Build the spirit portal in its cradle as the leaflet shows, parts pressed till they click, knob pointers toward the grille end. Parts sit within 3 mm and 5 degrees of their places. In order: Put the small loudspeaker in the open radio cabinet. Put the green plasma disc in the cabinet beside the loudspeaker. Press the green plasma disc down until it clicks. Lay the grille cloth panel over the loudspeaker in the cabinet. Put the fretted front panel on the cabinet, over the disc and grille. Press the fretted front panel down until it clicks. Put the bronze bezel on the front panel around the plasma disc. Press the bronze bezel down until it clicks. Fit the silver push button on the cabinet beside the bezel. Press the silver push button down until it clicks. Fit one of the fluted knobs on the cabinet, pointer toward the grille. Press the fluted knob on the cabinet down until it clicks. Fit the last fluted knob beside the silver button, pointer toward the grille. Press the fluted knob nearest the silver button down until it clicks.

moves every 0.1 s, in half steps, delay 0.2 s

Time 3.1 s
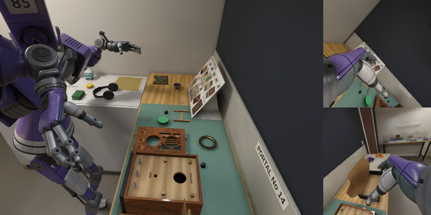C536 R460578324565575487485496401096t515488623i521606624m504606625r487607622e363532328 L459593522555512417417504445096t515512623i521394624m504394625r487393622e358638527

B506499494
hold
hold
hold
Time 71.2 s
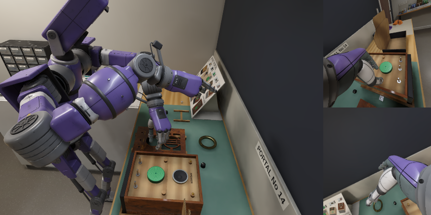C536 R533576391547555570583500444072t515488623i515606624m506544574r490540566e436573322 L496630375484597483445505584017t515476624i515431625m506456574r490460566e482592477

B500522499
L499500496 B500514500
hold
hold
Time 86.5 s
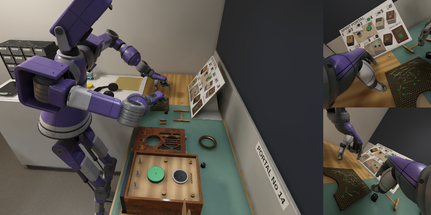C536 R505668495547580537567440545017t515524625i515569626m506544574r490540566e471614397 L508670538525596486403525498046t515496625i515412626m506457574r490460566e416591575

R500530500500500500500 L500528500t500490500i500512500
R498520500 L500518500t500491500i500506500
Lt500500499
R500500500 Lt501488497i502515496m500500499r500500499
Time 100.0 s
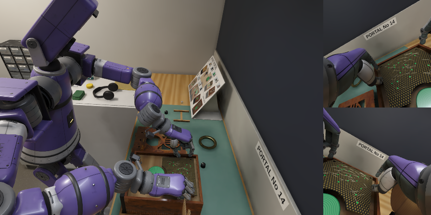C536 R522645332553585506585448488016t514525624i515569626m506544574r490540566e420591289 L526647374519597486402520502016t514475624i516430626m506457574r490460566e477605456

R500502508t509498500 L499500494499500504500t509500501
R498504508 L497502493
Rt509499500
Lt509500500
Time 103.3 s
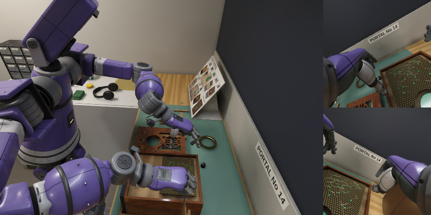C536 R522634330550586507586451487018t515524625i515569626m506544574r490540566e417586288 L526635376516598486401517502095t515510624i522395625m505405626r490460566e478599458

hold
hold
R496468497505500503500 L477506524503500505500t500493501i500503501m500503500e500496522
R493434493509502504500 L452514547507500507500t500487501i500508501m500509500e497498546
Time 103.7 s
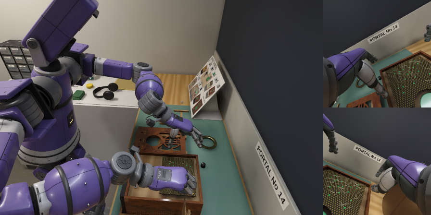C536 R522634330550586507586451487018t515524625i515569626m506544574r490540566e417586288 L526635376516598486401517502096t515512623i523395624m506394625r490460566e478599458

R486408489513506505500 L432520566506502509500t500485501i500512501m500512500e494506562
R478406485517506506500 L427526569506502509500t500494500i500511500m500512500e491514565
R468406475523508507500 L424528572506502509500t500496500i500503499m500505500e488514567
R458416467527508509500 L425526568507502507500t500498500i500503500m500505500e487512563
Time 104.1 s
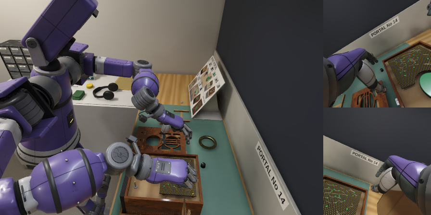C536 R520620329548587513587455481018t515524625i515569626m506544574r490540566e413583287 L515638386512599489401512504078t515498624i523405626m506404625r490460566e478599466

R445424458533510511500 L422530572506502509500t500493500i500501500m500502500r500500499e483514564
R438434453536512511500 L422530572506500509500t501487501i500505501m500505500r500500497e479516561
R429446447540514512500 L424530572506500509500t500498500i500501500m500501500r500500499e476514560
R426462444542514515500 L426532571507502507500t500504500i500501500r500500501e474514558
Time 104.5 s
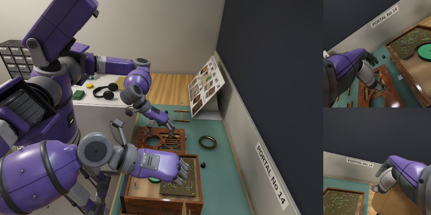C536 R509601321544585530588467465018t515524625i515569626m506544574r490540566e398584285 L497645403506600493400506505066t515491624i523410626m506411625r490460565e474603483

R424476444544514515500 L426536571508502510500e472516558
R429488447544514515500 L432536566508502510500e471516551
R447498459538514512500 L445538552507500507500e474516540
R468506475529510510500 L460534535505500507500t500501500
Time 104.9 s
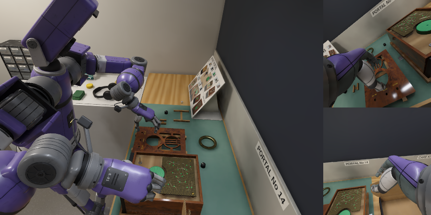C536 R495595311540578548586486451018t515524625i515569626m506544574r490540566e388590285 L484651416501600497400501506068t515494625i523411626m506411625r490460566e470605493

R486506487 L480522518
R497504495505502503500
hold
R500500500
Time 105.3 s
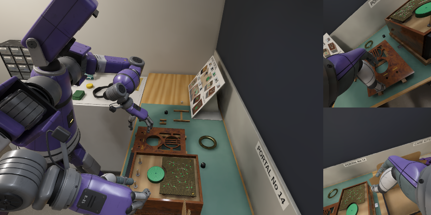C536 R488595307539571559583500445018t515524625i515569626m506544574r490540566e381595286 L477657423497600500400497506069t515495625i523411626m506411625r490460566e465608499

hold
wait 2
L500526500
L500552500
L500560502502500500500
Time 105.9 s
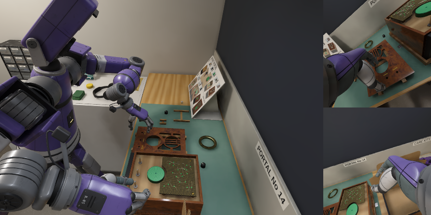C536 R488595307539571559583501444018t515524625i515569626m506544574r490540566e381595286 L477657422497600500400497506069t515495625i523411626m506411625r490460566e465608499

L502550502
L500542500e494516499
L500536500e496512499
L500532500e494512499
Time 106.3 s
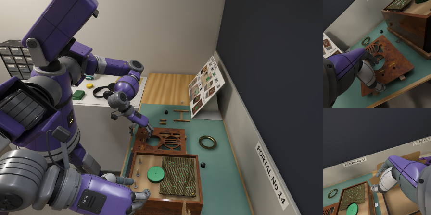C536 R488595307539571559583501444018t515524625i515569626m506544574r490540566e381595286 L477668423497600501400497506069t515495625i523411626m506411625r490460566e463614499

L500528500e494512501
L500516500
hold
L500500500
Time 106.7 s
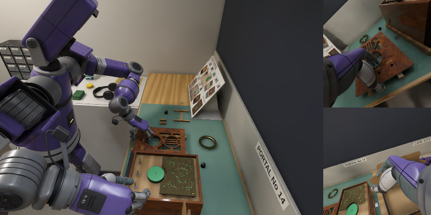C536 R488595307539571559583500444018t515524625i515569626m506544574r490540566e381595286 L477675423497600501400497506069t515495625i523411626m506411625r490460566e462616499

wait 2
Lt500496500i500503500m500505500
hold
Lt500496500i500504500m500505500
Lt500496500i500504500m500505500
Lt500496500m500505500
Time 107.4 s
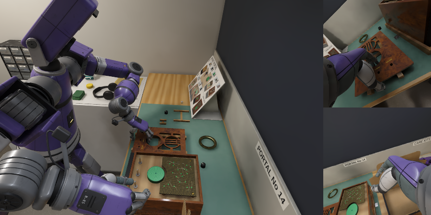C536 R488595307539571559583500444018t515524625i515569626m506544574r490540566e381595286 L477675423497600501400497506063t515492625i523413626m506415625r490460566e462617499

Lt500496500i501504500m501500500
Lt500501500i501504500m500499500
Li500504500
Lt500489499i499504499m500506499r500500499
Lt502466493i498514498m500517496r500500497
Lt505447482i498524495m499525492
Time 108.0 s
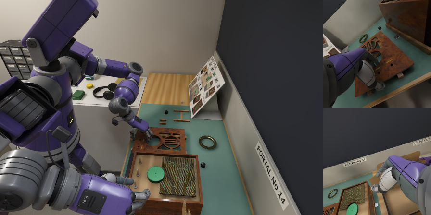C536 R488595307539571559583500444018t515524625i515569626m506544574r490540566e381595286 L477675423497600501400497506058t515491625i524419626m506417625r490460566e462617499

Lt506445479i498528494m499527491r500500497
Lt506444477i498531492m499530490r500500497
hold
Lm498530490r500500497
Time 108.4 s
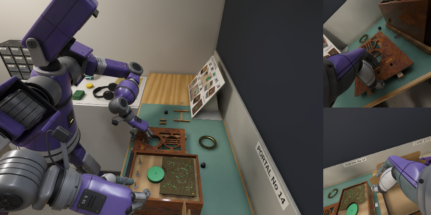C536 R488595307539571559583500444018t515524625i515569626m506544574r490540566e381595286 L477675423497600501400497506052t515487624i523419625m507419625r490460563e461617499

Lt506444476
Lr500499497
L500484498
L501458496
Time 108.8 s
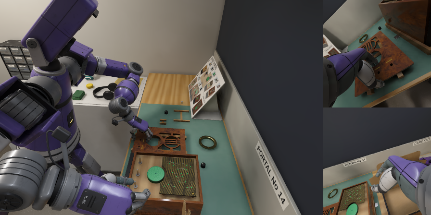C536 R488595307539571559583500444018t515524625i515569626m506544574r490540566e381595286 L477675423497600501400497506052t515487624i523420625m506419625r490460559e462617499

L500428488r500499498
L500408478e531460476
L502404460e542458453
L504408442e549456430
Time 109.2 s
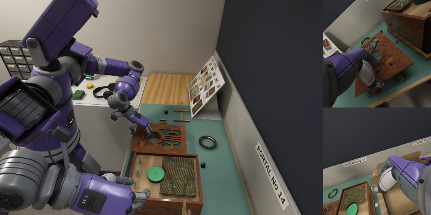C536 R488595307539571559583500444018t515524625i515569626m506544574r490540566e381595286 L477665421497600500400496506052t515487624i522420625m506419625r490458557e463614498

L505420425e552440413
L505430413e551414400
L505442405e542400394
L506452399e526404393
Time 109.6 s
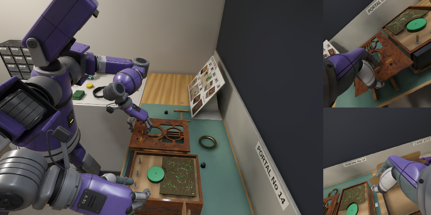C536 R489595307539571559583500444018t515524625i515569626m506544574r490540566e381595286 L477647408496600501400496506052t515487624i522420625m506419625r490458556e473604485

L507460397e513434395
L507468395498502498500e503464396
L505478393e496486397
L506482391e489490396
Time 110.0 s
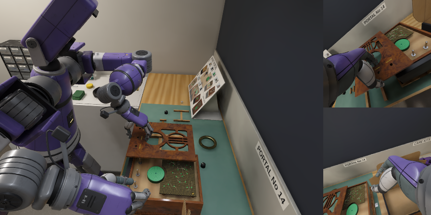C536 R488595307539571559583500444018t515524625i515569626m506544574r490540566e381595286 L479637387496600501400496506052t515487624i522420625m506419625r490458556e479586463

L505490393
L507502397
L506516420
L503530454
